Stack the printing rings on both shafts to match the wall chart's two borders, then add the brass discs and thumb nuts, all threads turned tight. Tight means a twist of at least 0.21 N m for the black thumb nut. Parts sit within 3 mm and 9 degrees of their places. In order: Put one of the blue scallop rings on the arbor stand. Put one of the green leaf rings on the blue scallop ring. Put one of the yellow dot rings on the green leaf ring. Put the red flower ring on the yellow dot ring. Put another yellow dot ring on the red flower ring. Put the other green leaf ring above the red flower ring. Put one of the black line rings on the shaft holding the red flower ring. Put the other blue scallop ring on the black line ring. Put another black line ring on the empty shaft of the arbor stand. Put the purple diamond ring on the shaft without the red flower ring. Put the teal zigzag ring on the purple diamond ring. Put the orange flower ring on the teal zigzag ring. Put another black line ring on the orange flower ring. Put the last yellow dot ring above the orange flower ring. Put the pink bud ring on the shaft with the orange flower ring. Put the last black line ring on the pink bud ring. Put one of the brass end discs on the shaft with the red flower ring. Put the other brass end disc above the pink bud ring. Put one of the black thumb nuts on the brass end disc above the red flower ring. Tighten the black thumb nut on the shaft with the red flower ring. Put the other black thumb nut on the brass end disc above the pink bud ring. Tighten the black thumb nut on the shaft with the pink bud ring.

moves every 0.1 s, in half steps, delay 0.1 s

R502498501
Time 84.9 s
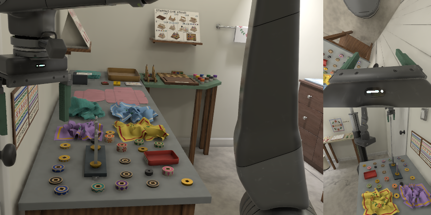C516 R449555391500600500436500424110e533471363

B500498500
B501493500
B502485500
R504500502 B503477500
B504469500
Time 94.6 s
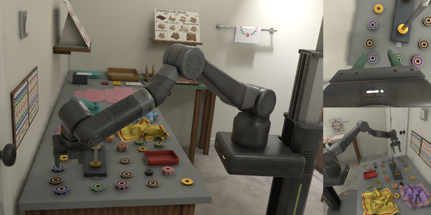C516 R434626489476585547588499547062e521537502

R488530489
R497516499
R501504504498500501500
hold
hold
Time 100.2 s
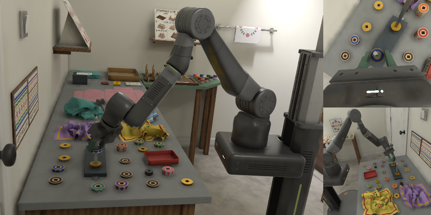C516 R449627526460584537568500574043e527507524

R503542501
R503524501
R503510501
hold
hold
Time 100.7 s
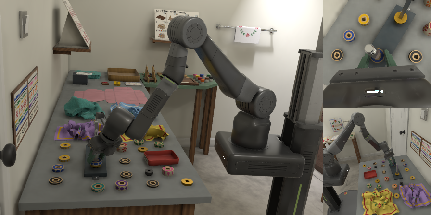C516 R449637526459584537567501574043e523514522

R503498501500500500519
hold
hold
hold
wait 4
R515486489
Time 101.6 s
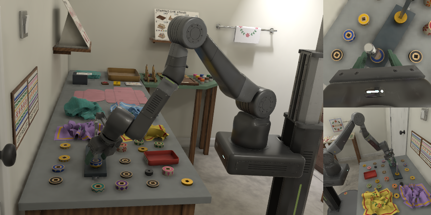C516 R449637526459584537567500574062e523514522

R532470475
R551456462
R560450466500502500500
R558460511499510498500
R550478564499520498500
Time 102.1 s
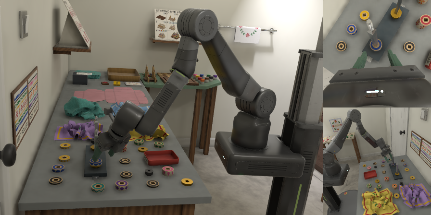C516 R459629519459584537568501574062e532506519

R540492596500524500500
R532496603500522500500
R530498604500522500500
R530500604500522500500
R530500604500522500500
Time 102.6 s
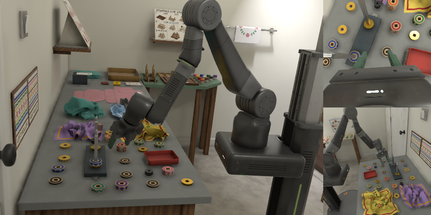C516 R469626542468584544581501559062e533499530

R530498604502522499500
R532500603502520499500
R529500602500520500500
R529498602500522500500
R529500602500522500500
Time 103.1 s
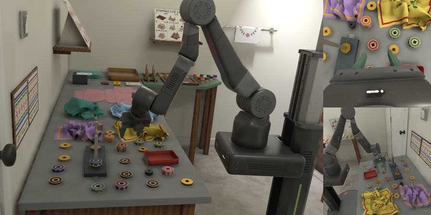C516 R477626570477584549591500541062e531496545

R530508598500522500500
R528514592500520500500
R520526569502512499500
R514532544
R508526518500502500500
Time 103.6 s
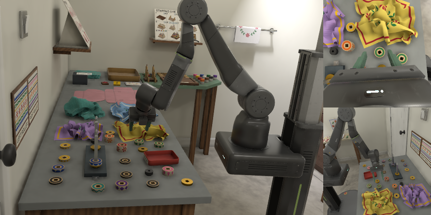C516 R484630595487584552597500524062e527497560

R504514505
hold
hold
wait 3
R501500497
hold
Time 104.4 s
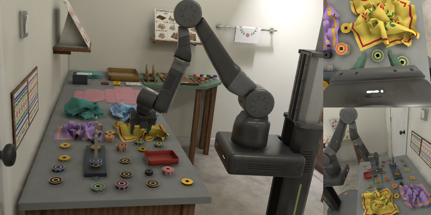C516 R485634598487584553597500524062e524499563

hold
hold
R500516500
R500532500
R500540500
R503540501
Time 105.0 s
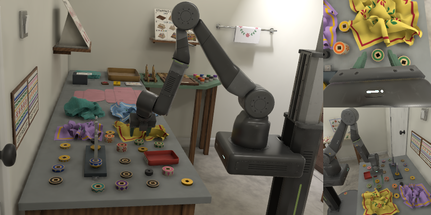C516 R484637597488584553597500524062e521502563

R503532501
R502520499
R502510499
R502502499
hold
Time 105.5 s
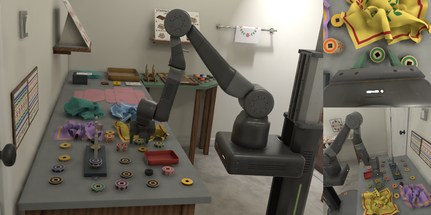C516 R485645597488584553597500524062e515508565

hold
R502498499500500500471
hold
hold
hold
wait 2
